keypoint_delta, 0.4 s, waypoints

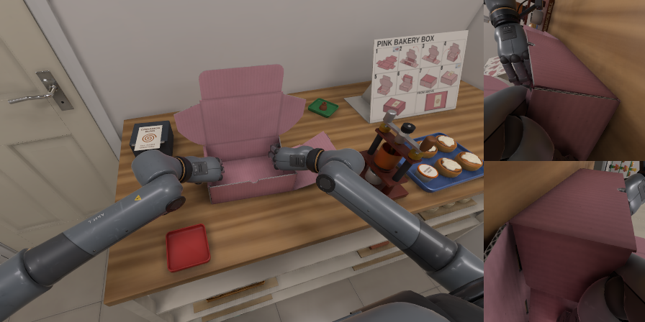R 120 511 502, -12 49 86, -99 -1 -13, 0, tips 10 39 122, 24 53 124, 6 52 125, -13 52 122. L -95 529 427, -6 82 57, -98 5 -18, 8, tips 16 -30 124, 24 -55 125, 6 -55 126, -13 -56 121. Base. Head -17 47. Camera 1419, 0 73 68, 100 0 0

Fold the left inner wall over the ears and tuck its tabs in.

R501511500500500501500500501t508527488i499486493m500490495r500495498 L499510501508499502491500499t503477493i499510495m500507495r500503499 B500500500 E500500
